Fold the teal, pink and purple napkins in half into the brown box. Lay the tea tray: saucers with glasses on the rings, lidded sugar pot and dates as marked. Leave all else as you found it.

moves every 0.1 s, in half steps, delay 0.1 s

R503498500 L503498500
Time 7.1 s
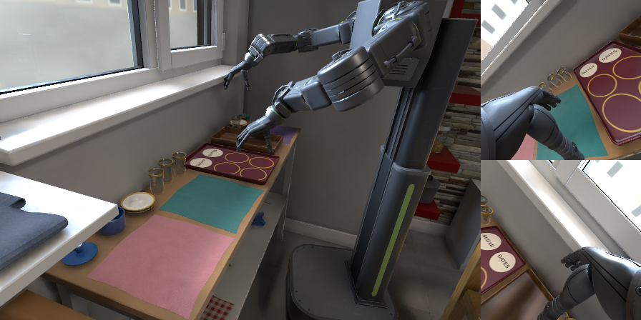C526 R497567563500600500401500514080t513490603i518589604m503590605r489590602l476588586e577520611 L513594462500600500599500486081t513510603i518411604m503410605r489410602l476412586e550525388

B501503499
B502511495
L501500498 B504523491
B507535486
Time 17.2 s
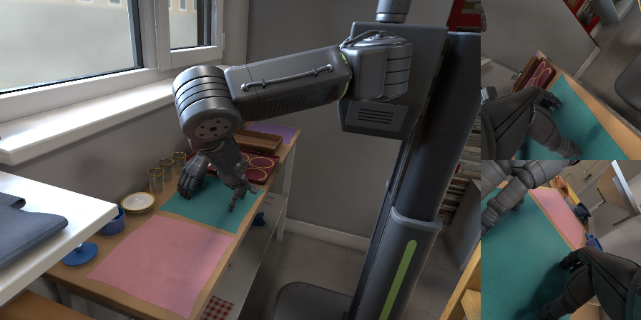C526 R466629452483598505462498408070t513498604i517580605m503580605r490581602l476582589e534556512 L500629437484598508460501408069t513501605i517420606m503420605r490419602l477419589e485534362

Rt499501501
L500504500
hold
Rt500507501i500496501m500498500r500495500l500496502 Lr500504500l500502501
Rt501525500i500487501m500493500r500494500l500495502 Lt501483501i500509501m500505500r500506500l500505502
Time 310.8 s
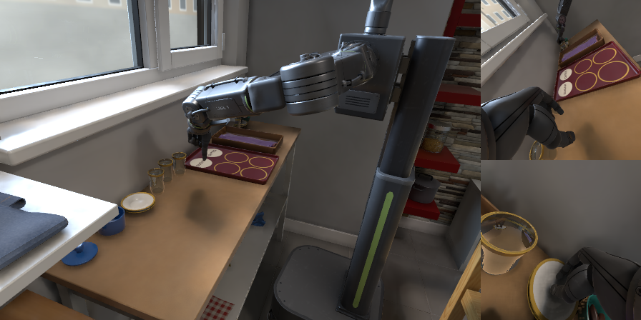C526 R500626627500600500406500535004t513528604i513551605m505537562r492534555l482533550e585545604 L474594449500600501517501402021t513484605i513437606m505463563r492466555l482467550e529528380

R516502495i499502501
R522502494
R526502492
R531502489t500497500
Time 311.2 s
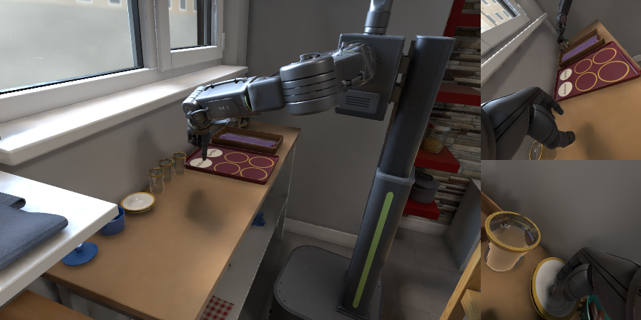C526 R502626626500600501406500535005t513528604i512554606m505537562r492534555l482533550e587544605 L474594449500600501517501402021t513484605i513437606m505463563r492466555l482467550e529528380

R535502487i500498499
R538502487t500496500
R541502486i500498499
R544502486t500491502i500498499
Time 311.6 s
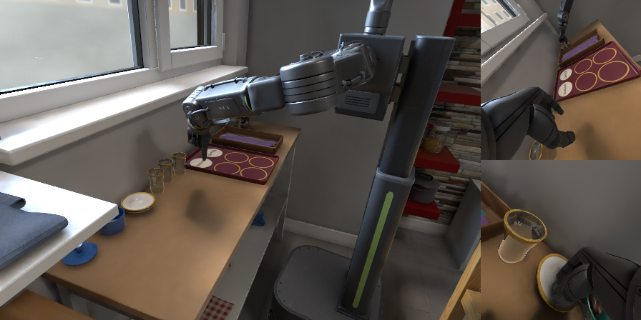C526 R507625624500600501406499535001t513531603i513553605m505537562r492534555l482533550e592542608 L474594449500600501517501402021t513484605i513437606m505463563r492466555l482467550e529528380

R544504486
R544506486t500491503
R543504488t500496501
R541500486t500502500
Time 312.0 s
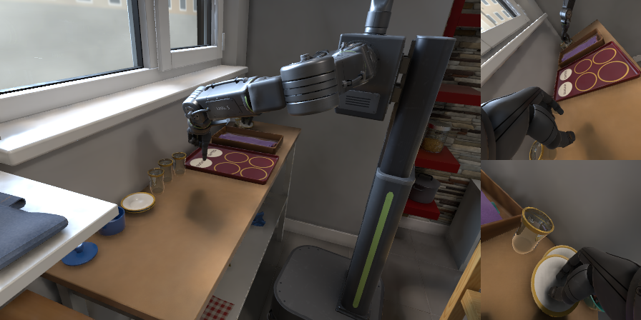C526 R513626623500600501406500535009t513522605i513551604m505537562r492534555l482533550e598542610 L474594449500600501517501402021t513484605i513437606m505463563r492466555l482467550e529528381

R539498485t500504499i500501501
R539500485t500504499
R539502485
R535502487
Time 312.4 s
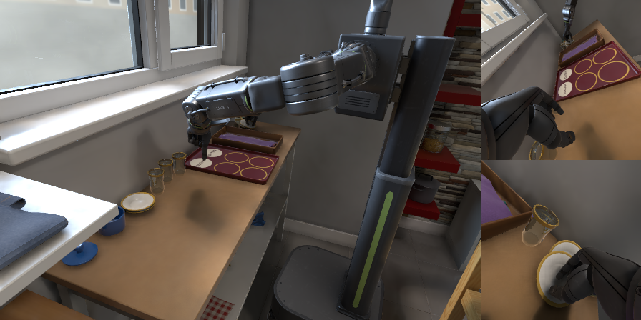C526 R519626620500600501406500535005t513526604i513552605m505537562r492534555l482533550e604542612 L474594449500600501517501402021t513484605i513437606m505463563r492466555l482467550e529528380

R530502491
R523502490
R518504494
hold
